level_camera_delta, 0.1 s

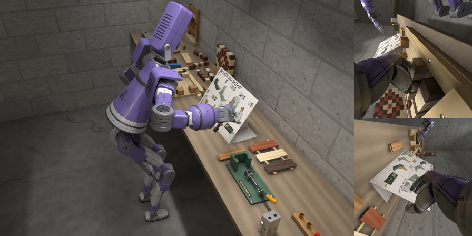R 309 941 1271, 75 62 26, -33 0 95, 44, tips 15 17 125, 24 76 125, 6 76 125, -10 40 66. L -18 1102 2030, 71 67 22, -30 1 95, 21, tips 15 -28 124, 24 -64 126, 6 -64 125, -10 -43 56. Base. Camera 1966, 0 59 81, 100 0 0

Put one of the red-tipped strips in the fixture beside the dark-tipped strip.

R500500500500500500501t500500500i500499500m500500500r500500499 L500502500500500500485t500496499i499503499m500503499r500501500 B500500500
